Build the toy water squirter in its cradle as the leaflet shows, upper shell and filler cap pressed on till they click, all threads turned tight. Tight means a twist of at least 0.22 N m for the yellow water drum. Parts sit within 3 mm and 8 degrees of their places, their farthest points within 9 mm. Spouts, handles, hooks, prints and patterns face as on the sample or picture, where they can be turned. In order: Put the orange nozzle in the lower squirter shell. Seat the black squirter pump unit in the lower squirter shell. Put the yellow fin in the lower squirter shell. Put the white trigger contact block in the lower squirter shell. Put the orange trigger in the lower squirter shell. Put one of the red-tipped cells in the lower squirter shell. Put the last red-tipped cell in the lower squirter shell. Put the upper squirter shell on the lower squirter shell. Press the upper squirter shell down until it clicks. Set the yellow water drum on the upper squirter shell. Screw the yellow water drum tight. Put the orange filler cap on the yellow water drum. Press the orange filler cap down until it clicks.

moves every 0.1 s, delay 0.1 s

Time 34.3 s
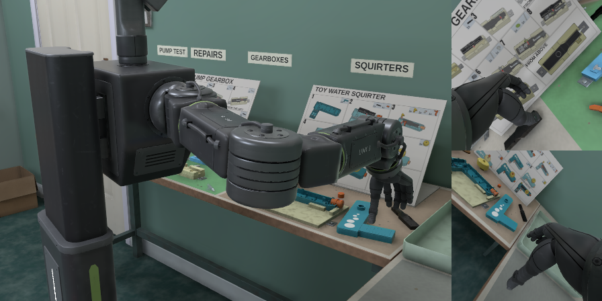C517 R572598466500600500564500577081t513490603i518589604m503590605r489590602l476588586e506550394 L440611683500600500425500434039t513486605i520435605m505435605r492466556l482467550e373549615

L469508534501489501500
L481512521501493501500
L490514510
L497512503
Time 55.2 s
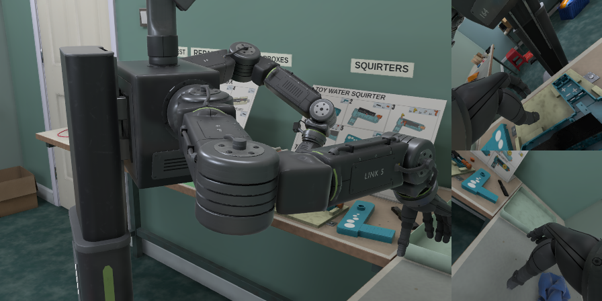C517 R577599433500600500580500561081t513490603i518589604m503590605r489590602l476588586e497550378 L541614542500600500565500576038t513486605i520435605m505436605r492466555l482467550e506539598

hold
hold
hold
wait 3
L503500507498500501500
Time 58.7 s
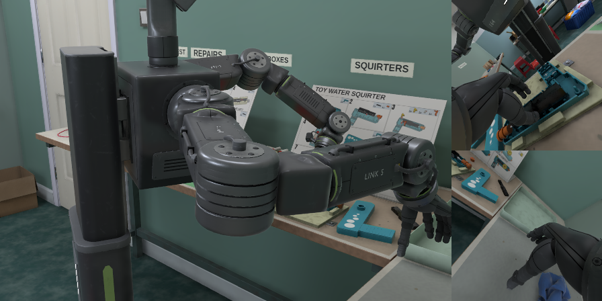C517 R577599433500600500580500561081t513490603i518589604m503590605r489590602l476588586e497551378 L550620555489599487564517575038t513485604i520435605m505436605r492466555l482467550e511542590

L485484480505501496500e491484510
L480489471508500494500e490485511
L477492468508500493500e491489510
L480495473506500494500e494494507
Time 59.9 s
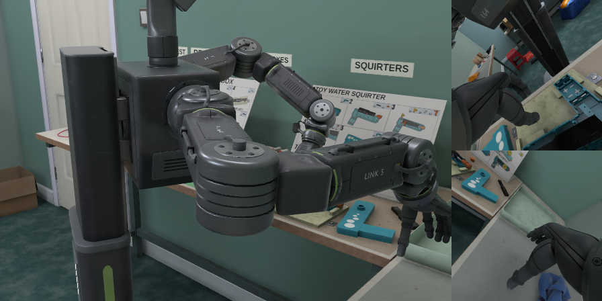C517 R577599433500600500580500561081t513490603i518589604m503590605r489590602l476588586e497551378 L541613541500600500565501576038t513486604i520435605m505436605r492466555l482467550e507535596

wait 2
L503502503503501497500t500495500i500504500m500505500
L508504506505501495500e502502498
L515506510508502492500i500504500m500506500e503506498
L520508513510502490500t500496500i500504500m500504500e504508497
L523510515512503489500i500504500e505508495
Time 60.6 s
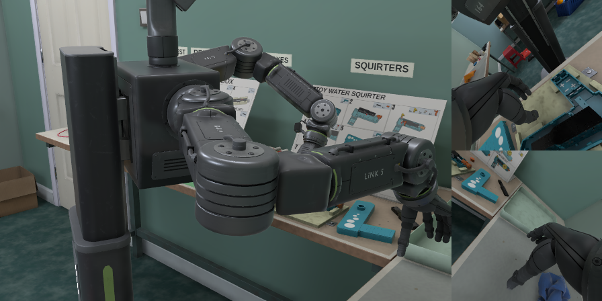C517 R577599433500600500580500561081t513490603i518589604m503590605r489590602l476588586e497550378 L544615543505600505566493575030t513482604i520439605m505440605r492466555l482467550e507536596

L522509515512503489500t500496499i500501500m500503499e506503492
L517507512510502491500t501483495i499508498m500509496r500500498l500500498
L512505508507501493500t500497499i500501500m500502499r499500500l500501500
L506503505t501487496i500507498m500506498r500500499l500500499
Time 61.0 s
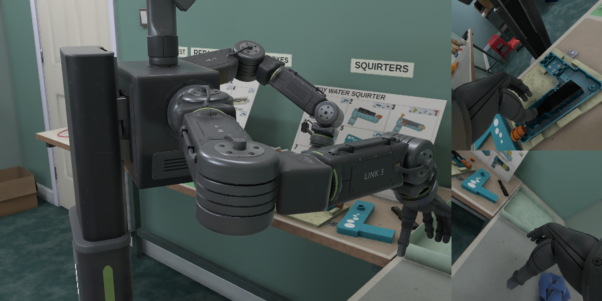C517 R577599433500600500580500561081t513490603i518589604m503590605r489590602l476588586e497551378 L552618548517597518566475571019t513476603i519443605m505445604r492466555l482467550e509537594

L503501504502501498500t499508502i501497501m500495502r500500501l500500501
Lt499508503m500495502
Lt499510503
hold
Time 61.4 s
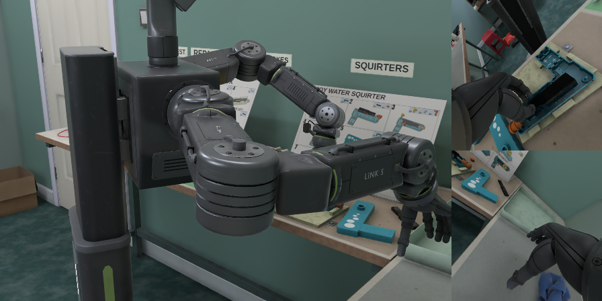C517 R577599433500600500580500561081t513490603i518589604m503590605r489590602l476588586e497551378 L554619550520596521566471569017t513474603i520444605m505445605r492466555l482467550e509537593

hold
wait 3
L500504501
L500508502500499499500
L500510502
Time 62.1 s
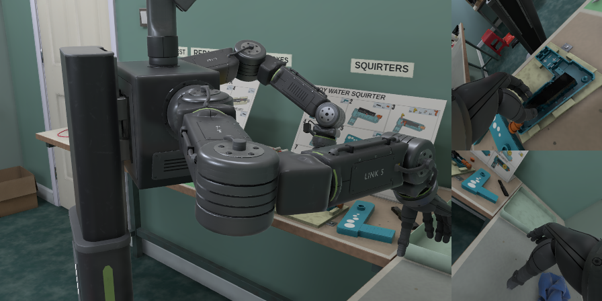C517 R577599433500600500580500561081t513490603i518589604m503590605r489590602l476588586e497551378 L555620550520596521566470569023t512478604i520443605m505443605r492466555l482467550e510538592

L500510502
hold
L500503501
hold
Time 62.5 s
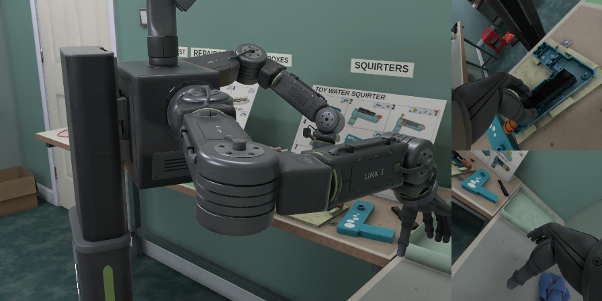C517 R577599433500600500580500561081t513490603i518589604m503590605r489590602l476588586e497551378 L555623550521595522565470569023t512478604i520443605m505443605r492466555l482467550e510539592

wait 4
Lt500494500i500504500m500504500
hold
Li500504500m500505500
Lt500501500i500504500m500501500
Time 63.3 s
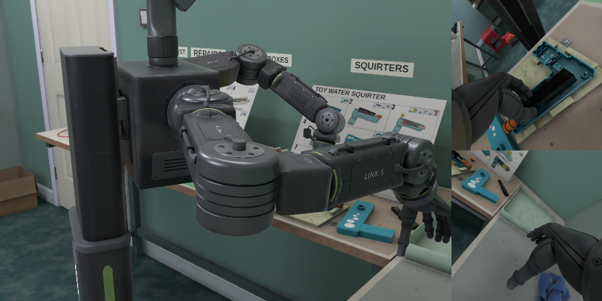C517 R577599433500600500580500561081t513490603i518589604m503590605r489590602l476588586e497551378 L555623551521595522565470569017t512475605i520446605m505446605r492466555l482467550e510540592

Lt501495499i500501500m500502499
Lt501486495i499505498m500506497r500500498l500500498
Lt502477492i498508497m499509496l501500498
Lt502478492i498509497m499510496r500500497
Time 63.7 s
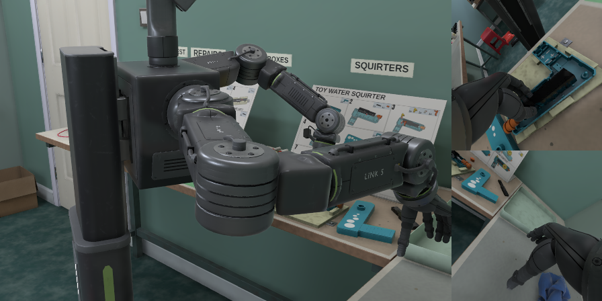C517 R577599433500600500580500561081t513490603i518589604m503590605r489590602l476588586e497551378 L555623550521595522565470569015t513474604i520447605m505447605r492466555l482467550e510540592

Li499509497l501499498
Lr500500498
Lr500500498l500500498
Lr500500498l500500498
hold
Lr500500498l500500498
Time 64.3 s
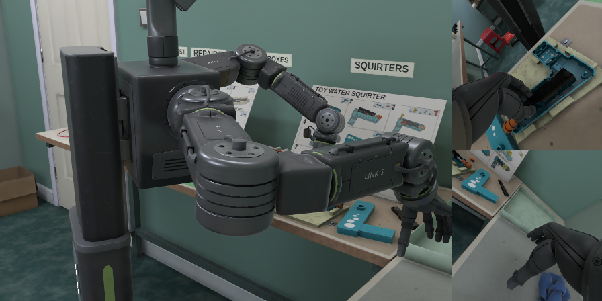C517 R577599433500600500580500561081t513490603i518589604m503590605r489590602l476588586e497551378 L555623551521595522565470569013t512473604i520448605m505448605r492466551l482467546e510540592

L499499501498500502500
L499498501495500504500
L500497502493500507500r500499498l500499499
L500497503491500508500
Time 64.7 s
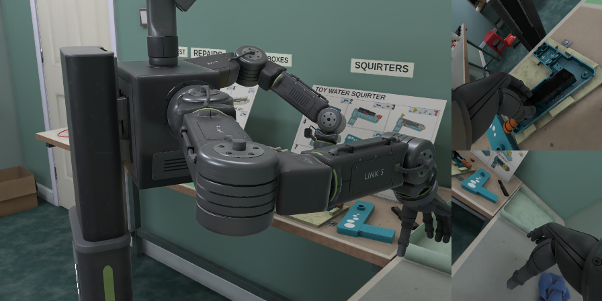C517 R577599433500600500580500561081t513490603i518589604m503590605r489590602l476588586e497551378 L555623551518597518566474570013t512473604i520448605m505448605r492466549l482467544e510541593

L501497503490500509500e503515498
L501498503490499509500
L500499502492499508500
L499500501r499499499l500499499
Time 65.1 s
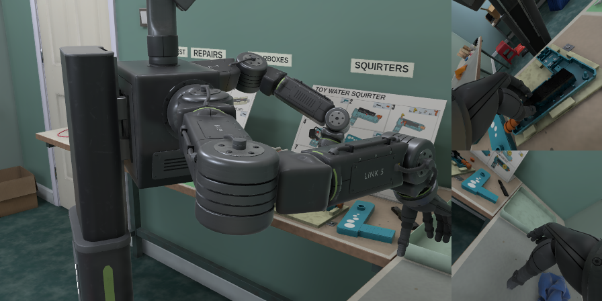C517 R577599433500600500580500561081t513490603i518589604m503590605r489590602l476588586e497550378 L556622551507600507568490573013t512473604i520447605m505448605r492465548l482466543e510546593

L499501501497500502500
L499501500498500502500
L499502501497500502500
L499502501496500503500
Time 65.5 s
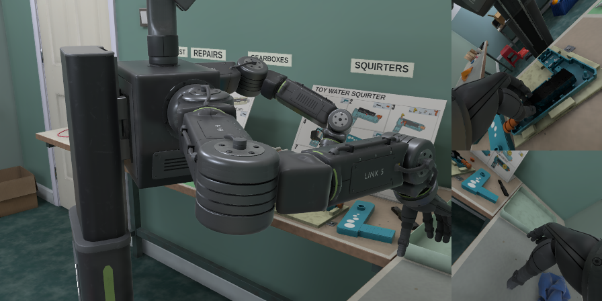C517 R577599433500600500580500561081t513490603i518589604m503590605r489590602l476588586e497550378 L556622551503600503568496573013t512473604i520448605m505448605r491465547l482465543e511548592

L499502501496500504500e504507494
L500502501496500504500
L500501501497500503500e505501492
L499500501498500502500
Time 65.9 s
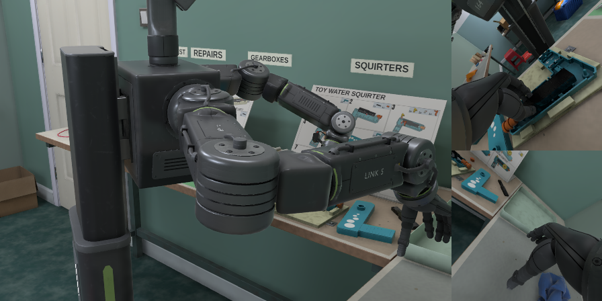C517 R577599433500600500580500561081t513490603i518589604m503590605r489590602l476588586e497550378 L556623551499600498568503573013t512473604i520448605m505448605r491465547l481465543e511551591

L499500501499500501500
Le502497496
hold
hold
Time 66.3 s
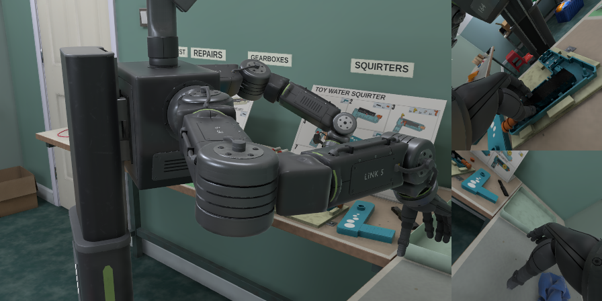C517 R577598433500600500580500561081t513490603i518589604m503590605r489590602l476588586e497551378 L556624552497600496568505573013t512473604i520448605m505448605r491465547l481465543e512550590

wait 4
Lt501489497i499505499m500505498
Lt501500500i500501500m500501500
Lt500501500i500499500m500499500
Lt500501500i500498500m500498500
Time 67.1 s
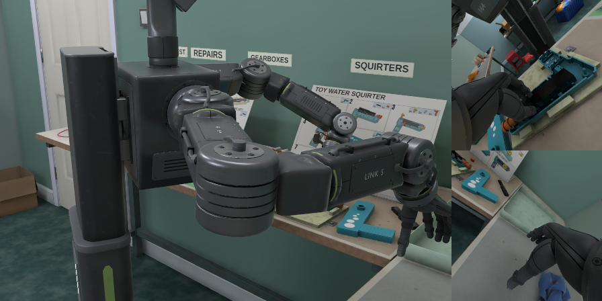C517 R577599433500600500580500561081t513490603i518589604m503590605r489590602l476588586e497551378 L556624552497600497568504573014t512474605i520447605m505447605r491465547l481465543e512550589

Lt500501500i500497500m500497500
hold
Lt500501500i500499500m500499500
Li500501500
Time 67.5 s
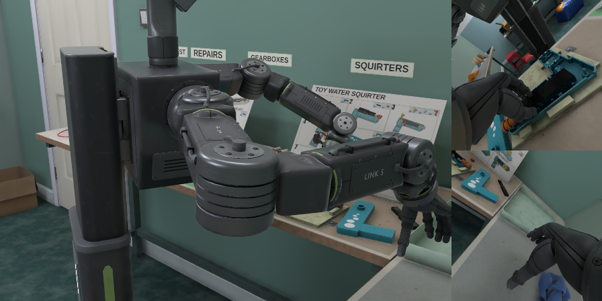C517 R577599433500600500580500561081t513490603i518589604m503590605r489590602l476588586e497551378 L556624552497600497568504573019t512476605i520444605m505445605r491465547l481465543e512550589

hold
Lt500501500r500502502l500501501
Li500499500r500501505l501502504
Ll500501503
L499496500r500500503l501501505
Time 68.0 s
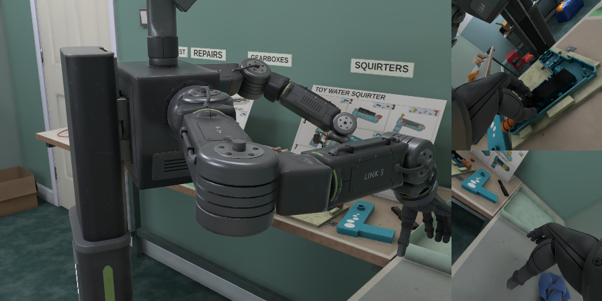C517 R577599433500600500580500561081t513490603i518589604m503590605r489590602l476588586e497551378 L556624552497600497568504573020t512477605i520445605m505444605r491466550l482466545e512550589

L498491500r500500502
L498483500501500499500l501501503
L498476500502500498500r500500502l500501502e498481503
L499474500502500498500l500500501
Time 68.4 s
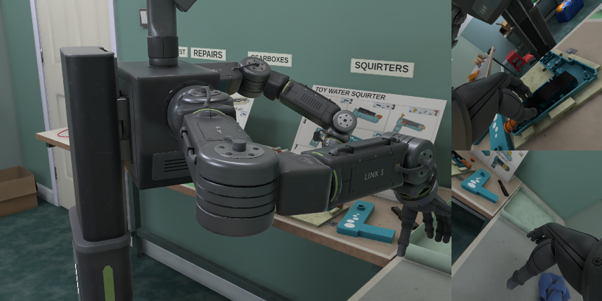C517 R577599433500600500580500561081t513490603i518589604m503590605r489590602l476588586e497551378 L556621551497600497568504573021t512477605i520444605m505444605r491466553l482467548e512548590

L499478500502500498500r500500502l500500501
L498485500
L499491501501500499500
L499495501r500500501
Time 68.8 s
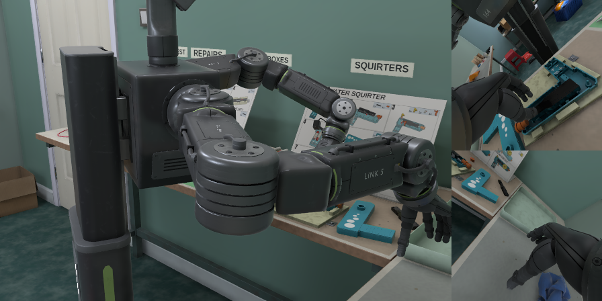C517 R577599433500600500580500561081t513490603i518589604m503590605r489590602l476588586e497550378 L556613551500600500568500573021t512477605i520444605m505444605r491466555l482467550e511541591

hold
hold
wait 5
Lt500501500i500498501
Lt500508501i499490502m500507495
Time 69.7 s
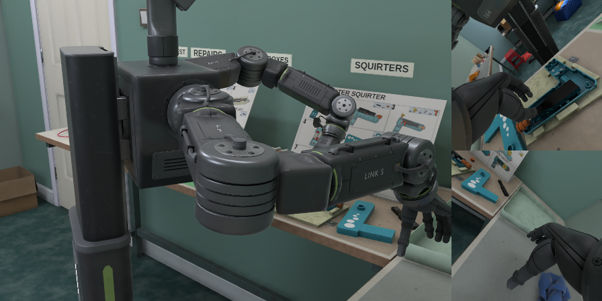C517 R577599433500600500580500561081t513490603i518589604m503590605r489590602l476588586e497550378 L556612552500600500568500573021t512477605i520444605m505444605r491466555l482467550e511541592

Lt500520501i497478501m499518480
Lt500528500i495473499m500519466
Lt500526498i495477497m500511465
Li497487497
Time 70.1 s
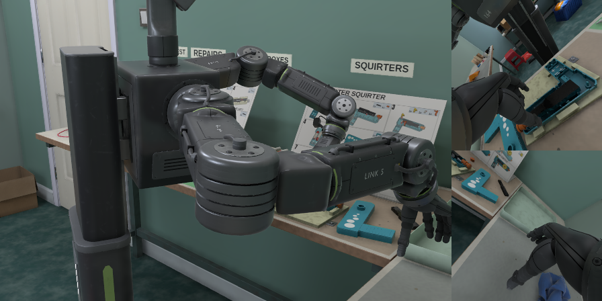C517 R577599433500600500580500561081t513490603i518589604m503590605r489590602l476588586e497550378 L556612552500600500568500573045t512499606i517419607m504464579r491466555l482467550e511541591

Li497495498m501500490
Lm500500496
Lm500500498
L498498501500499500500t500491501i499505501
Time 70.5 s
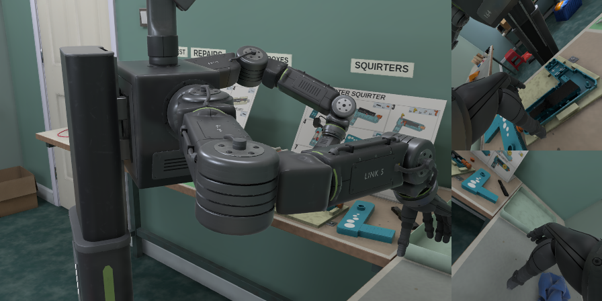C517 R577599433500600500580500561081t513490603i518589604m503590605r489590602l476588586e497550378 L556612552500600500568500573059t512510603i513413604m505464563r491466555l482467550e511541591

L498496503500497500500t500485501i499510501
L497495508500492500500t501485501i500512501
L496496513500487500500t500489500i500507499
L494498519500480500500t500490500
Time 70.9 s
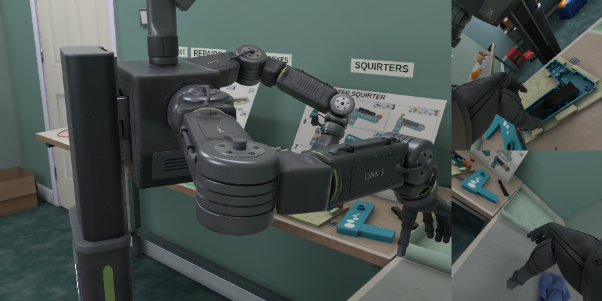C517 R577599433500600500580500561081t513490603i518589604m503590605r489590602l476588586e497550378 L556611553500600500564500577039t513496605i512425607m505464562r491466555l482467550e510540593

L492499524500475500500t500494500i500504499
L491499528500471500500t500495500e472503534
L491499530500469500500t500498500i500505500e465507537
L492499530500468500500i500504500e463513536
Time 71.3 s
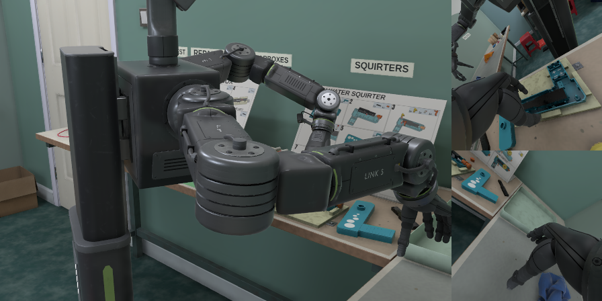C517 R577599433500600500580500561081t513490603i518589604m503590605r489590602l476588586e497550378 L554611561500600500537500593029t513488605i513430606m505464562r491466555l482467550e502539603

L492500531500467500500t500498500e462507532
L491500531500467500500t501483497i501517497m500500498r500500498l500500499
L491499531500467499500t500495499i500506499m501500500r501500500l501500500
L491499530499467499500t500503500i500498500m500500501e463501522
